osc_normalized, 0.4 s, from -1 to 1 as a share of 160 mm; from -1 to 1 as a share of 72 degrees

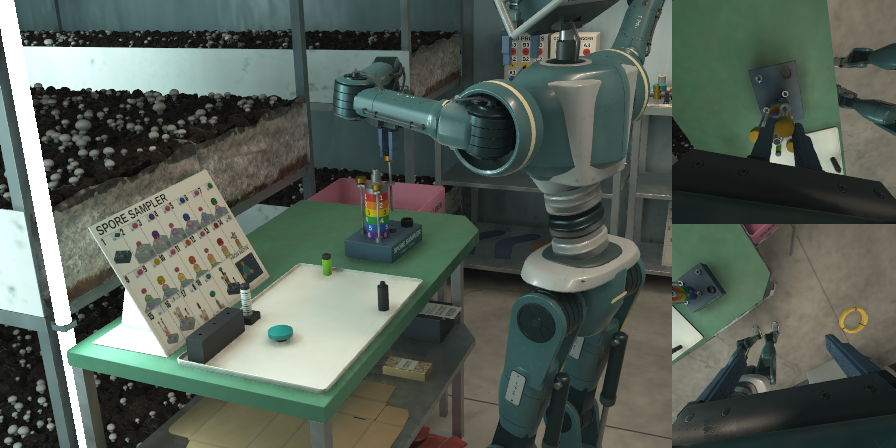R 354 -325 1316, 0 0 -100, 0 -100 0, 110. L 503 21 1116, 0 1 -100, -99 16 0, 25. Base. Camera -866 1485 1653, 69 -64 -34, -69 -72 -6

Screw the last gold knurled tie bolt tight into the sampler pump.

[0.000, 0.000, 0.000, 0.000, 0.000, 0.000, -1.00, 0.004, 0.000, -0.182, 0.000, 0.000, 0.000, 0.65, 0.000, 0.000, 0.000]
